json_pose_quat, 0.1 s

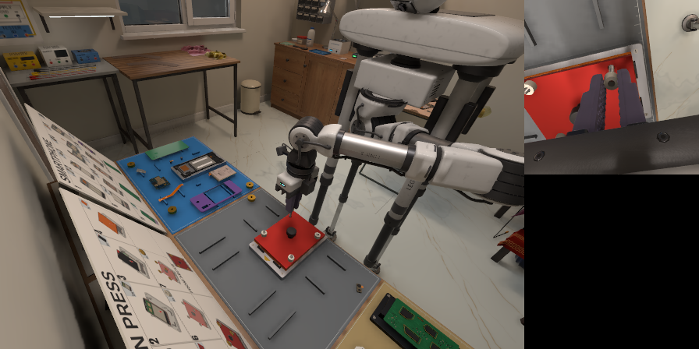R 560 -18 77, 0 0 -100, -100 1 0, 14. Base. Camera 975 260 556, -57 -55 -61, -73 68 7
{"arm": {"position": [0.560, -0.018, 0.077], "rotation": [0.002, 0.703, -0.711, 0.000], "gripper": 0.014}, "base": [0.000, 0.000, 0.000]}

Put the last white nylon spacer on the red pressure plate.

{"arm": {"position": [0.560, -0.019, 0.076], "rotation": [-0.002, 0.703, -0.711, -0.004], "gripper": 0.009}}
